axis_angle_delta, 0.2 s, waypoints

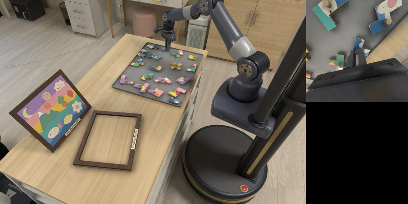R 631 -192 831, -1 1 -100, 89 -45 -1, 11. Base. Camera 3 943 1645, 38 -58 -72, -84 -55 0

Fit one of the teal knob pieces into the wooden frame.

position: -0.1 0.0 0.1; rotation: -0.16 -0.99 0.02 0.1; gripper: 0.0
base: 0.0 0.0 0.0
